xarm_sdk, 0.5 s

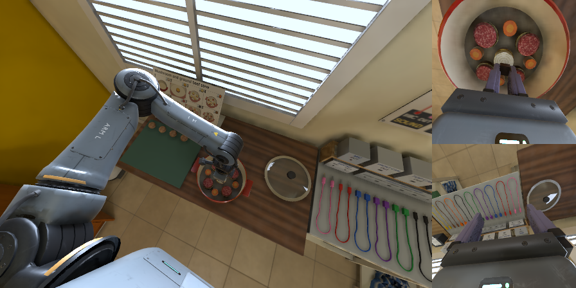R 413 -490 1196, 0 0 -100, 0 100 0, 94. L 375 84 879, 0 1 -100, 100 6 0, 20. Base. Head 29 64. Camera 214 30 1557, 38 21 -90, 48 -88 0
right.set_servo_cartesian([412.8, -490.4, 1195.8, 180.0, 0.1, -180.0])
right.set_gripper_position(850)
left.set_servo_cartesian([375.3, 84.0, 878.7, 180.0, -0.5, 93.5])
left.set_gripper_position(185)
base.move(0.0, 0.0, 0.0)
head.move(28.6, 64.0)

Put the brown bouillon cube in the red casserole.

right.set_servo_cartesian([412.8, -490.5, 1195.9, 180.0, 0.1, -180.0])
left.set_servo_cartesian([375.5, 84.0, 841.8, 179.8, 0.0, 93.5])
left.set_gripper_position(321)
base.move(0.0, -0.2, 0.0)
